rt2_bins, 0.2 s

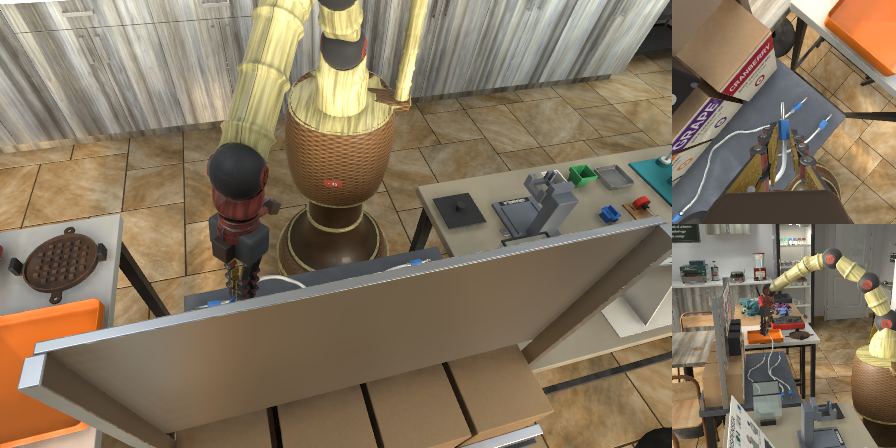R 750 -125 205, 18 -10 -98, -45 -89 1, 16. Base. Camera 1098 70 876, -62 -4 -78, -10 99 4

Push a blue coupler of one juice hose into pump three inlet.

0 136 147 148 127 128 170 255 128 128 128
